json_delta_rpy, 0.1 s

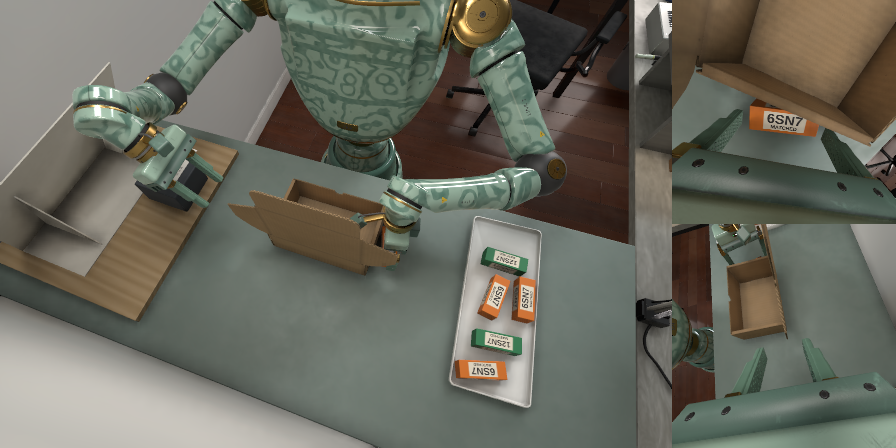R 512 -166 229, 0 57 -82, 100 1 1, 50. L 428 203 43, 0 0 -100, -98 -19 0, 110. Base. Camera 765 210 820, -40 -17 -90, -33 94 -4

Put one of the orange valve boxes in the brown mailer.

{"left": {"position": {"x": 0.2, "y": -0.6, "z": -1.9}}}
